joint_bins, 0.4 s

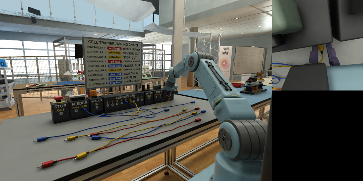R joints 35 51 11 58 -10 58 -47, 713 -326 59, 43 0 -90, 0 -100 0, 21. Torso joints 457. Base. Camera -112 507 293, 81 -56 -17, -57 -82 -1

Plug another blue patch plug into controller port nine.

124 114 124 138 126 132 135 95 128 128 128 128
